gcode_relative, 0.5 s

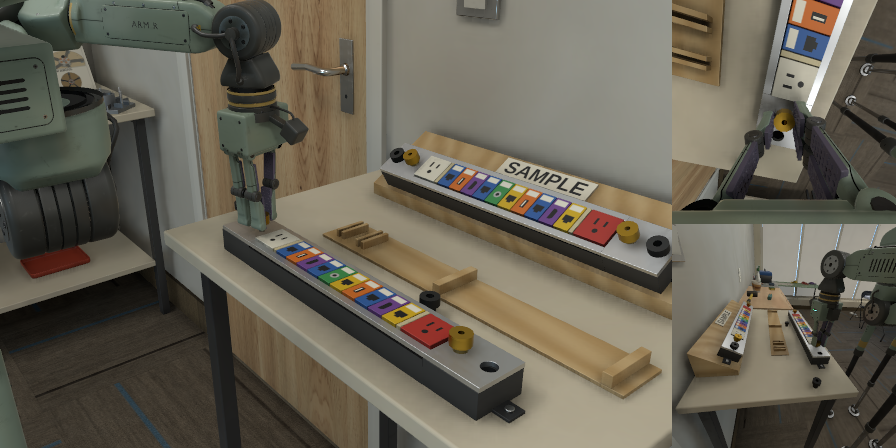R 502 44 69, 0 0 -100, -97 -25 0, 22. Base. Camera 51 -738 438, 55 73 -40, 80 -61 -2

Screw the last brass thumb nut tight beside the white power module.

G91 G1 X-0.3 Y-1.1 Z-2.1 A0.1 B0.0 C-37.4 S12.2
